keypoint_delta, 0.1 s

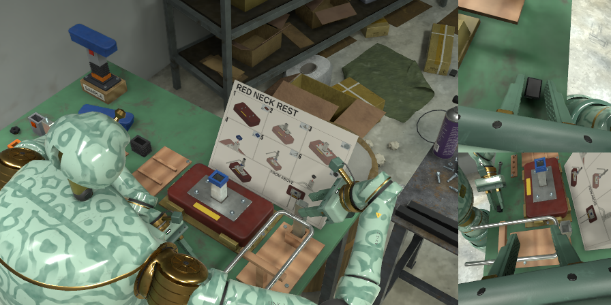R 173 1037 827, -63 67 39, 54 1 84, 47. L -138 1277 823, 58 69 -44, -60 0 -80, 30. Base. Camera 1298, -1 72 70, 100 2 0

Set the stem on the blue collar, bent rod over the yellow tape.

R500500500 L500500500518500524481500476 B500500500
